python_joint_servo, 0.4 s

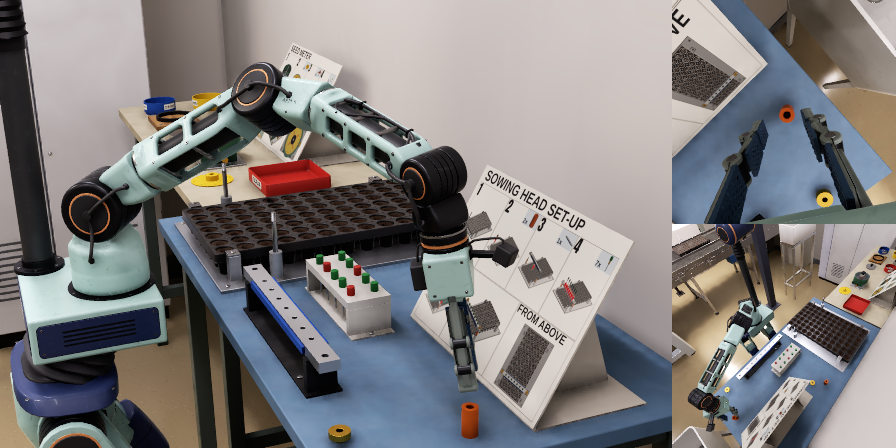R joints 32 55 -47 61 44 71 -47, 440 -534 985, 14 -8 -99, -46 -89 1, 48. Torso joints 349. Base. Camera -147 -1669 1656, 31 89 -34, 94 -35 -4
arm.servo_j([0.556, 0.960, -0.819, 1.071, 0.776, 1.234, -0.824])
arm.gripper.move(0.048)
torso.move(0.349)
base.move(0.000, 0.000, 0.000)

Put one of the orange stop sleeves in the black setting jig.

arm.servo_j([0.563, 0.969, -0.815, 1.068, 0.790, 1.220, -0.820])
